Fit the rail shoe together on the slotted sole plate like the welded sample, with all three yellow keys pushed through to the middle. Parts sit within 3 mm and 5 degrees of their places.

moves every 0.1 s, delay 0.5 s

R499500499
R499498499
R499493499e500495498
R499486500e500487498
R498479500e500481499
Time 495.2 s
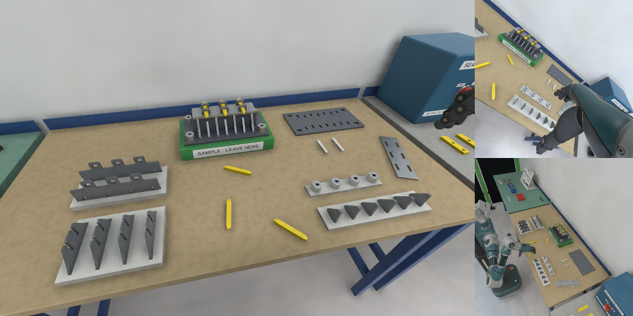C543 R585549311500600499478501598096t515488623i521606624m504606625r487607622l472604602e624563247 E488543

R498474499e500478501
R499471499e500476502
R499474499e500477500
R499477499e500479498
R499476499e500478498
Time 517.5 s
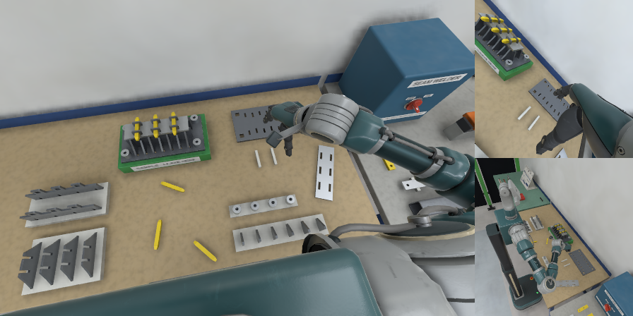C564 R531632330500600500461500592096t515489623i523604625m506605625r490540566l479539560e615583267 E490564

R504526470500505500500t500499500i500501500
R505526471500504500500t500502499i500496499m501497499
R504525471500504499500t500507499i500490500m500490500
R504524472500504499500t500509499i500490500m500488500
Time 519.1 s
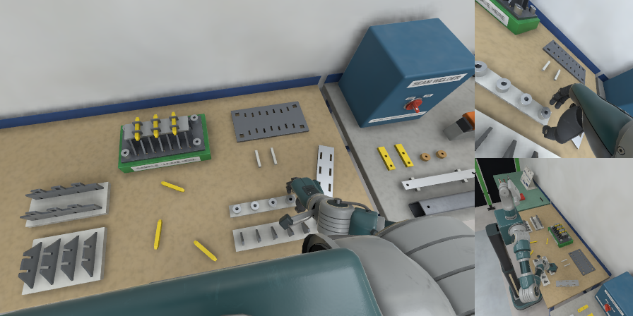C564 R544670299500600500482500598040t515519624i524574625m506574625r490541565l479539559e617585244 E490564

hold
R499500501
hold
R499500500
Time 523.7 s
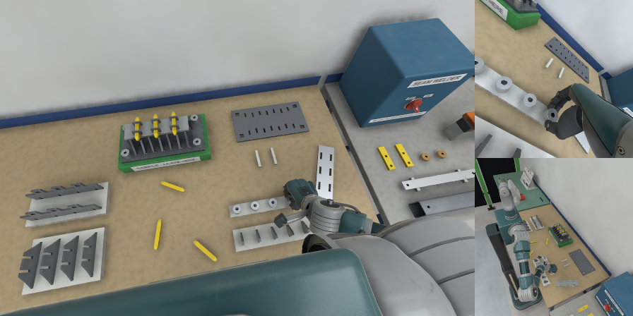C564 R542675301500600500483500599020t515528624i524562626m506563625r490543556l478541551e614591243 E490564

R476498549t503520493i498489496m500491496
R475500550499500500500
R475500550t502519494
R475499550
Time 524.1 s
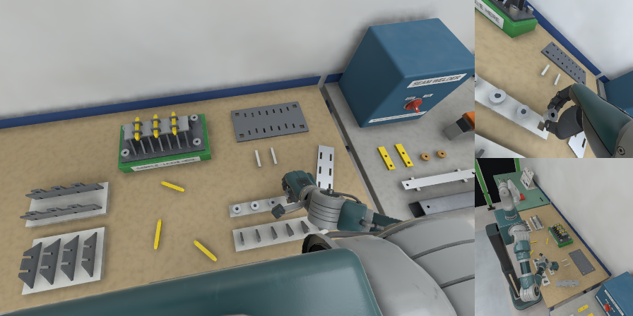C564 R539670307500600500483500599020t515528624i524562626m506563625r490543556l478541551e614591246 E490564

R475499550
R475499549
R475499549500501500500
R475499549e466509537
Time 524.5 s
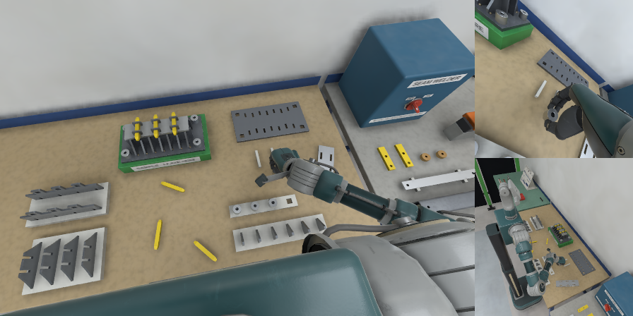C564 R530670326501600499482501598019t516528624i524562625m506563625r490543556l478541551e605603256 E490564

R475499549500500500500
R475499549
R475499549
R476499548500500500500
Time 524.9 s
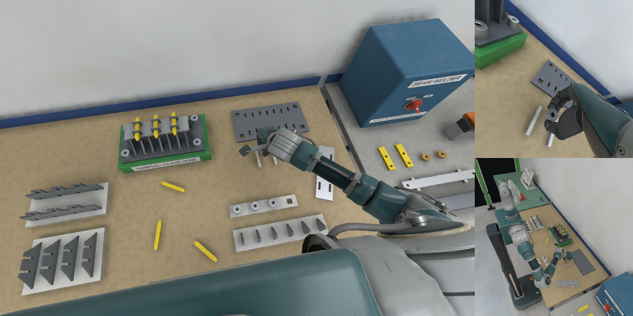C564 R519669349501600498483502598019t516528624i524562625m506562625r490543556l478541551e588614272 E490564

R477499546
R479501540
R483503532
R489506521t501519494i498489497
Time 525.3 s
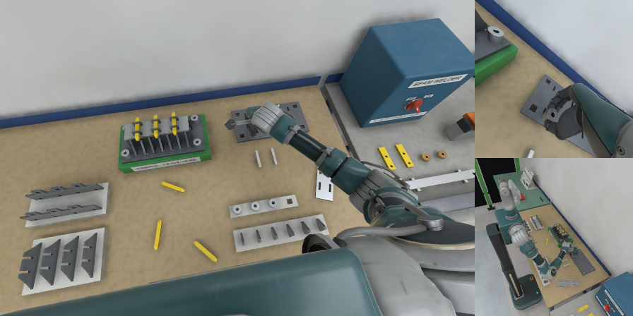C564 R509669369501600498482503598019t516528624i524562625m506562625r490543556l478541551e573616287 E490564

R493507511
R497506504
hold
hold
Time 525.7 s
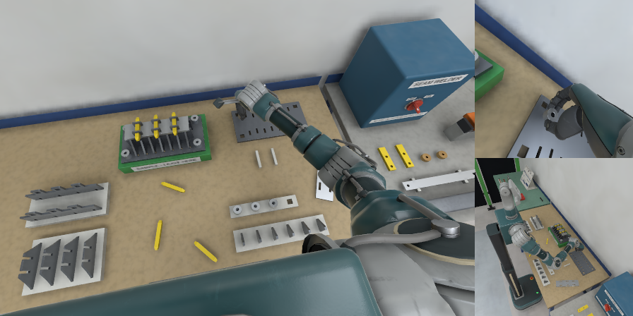C564 R501669385501600497482503598019t516528624i524562625m506562625r490543556l478541551e561614296 E490564

hold
hold
hold
R499500500500500501500
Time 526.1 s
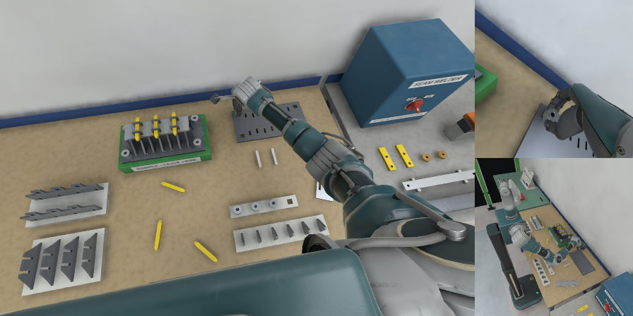C564 R499672390501600498482502598019t516528624i524562626m506563625r490543556l478541551e554612300 E490564

R498501501500500502500
R498502502
R498502501500500501500
R498503499
R499504498
R499506498
